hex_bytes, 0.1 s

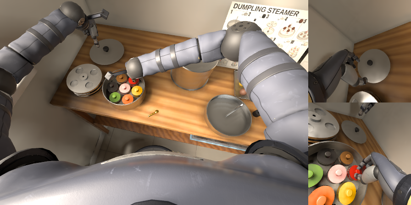R -105 591 400, 1 100 -1, -31 1 95, 5, tips 16 32 125, 17 58 126, 6 45 63, -10 43 56, -22 42 51. L -283 506 570, 0 100 0, 22 0 -98, 39, tips 15 -10 124, 15 -84 125, 6 -43 74, -10 -40 66, -21 -39 59. Base. Head -2 66. Camera 1518, 0 91 41, 100 0 0

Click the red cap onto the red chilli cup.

80380081B800800800FFF800800800800800800800800800800800800800800800800800800800800800984800800800800800800800800800800800800800800800800800800800800
